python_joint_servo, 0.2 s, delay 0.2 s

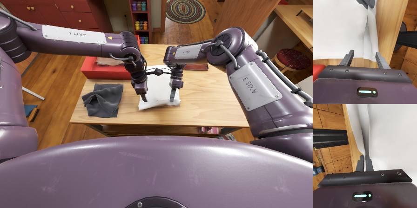R joints 91 -4 -149 51 -67 78 48, 428 -91 31, -70 14 -70, 71 0 -70, 5. L joints 102 26 -116 101 -61 13 76, 431 58 81, -7 -14 -99, -100 0 7, 67. Torso joints 709. Base. Head 0 63. Camera 99 1 604, 46 0 -89, 0 -100 0
right.servo_j([1.591, -0.064, -2.593, 0.888, -1.176, 1.359, 0.835])
right.gripper.move(0.005)
left.servo_j([1.785, 0.445, -2.027, 1.767, -1.063, 0.234, 1.328])
left.gripper.move(0.067)
torso.move(0.709)
base.move(0.000, 0.000, 0.000)
head.move(-0.001, 1.100)

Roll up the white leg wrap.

right.servo_j([1.590, -0.066, -2.597, 0.886, -1.174, 1.363, 0.835])
left.servo_j([1.800, 0.495, -2.059, 1.982, -0.987, -0.098, 1.431])
left.gripper.move(0.070)
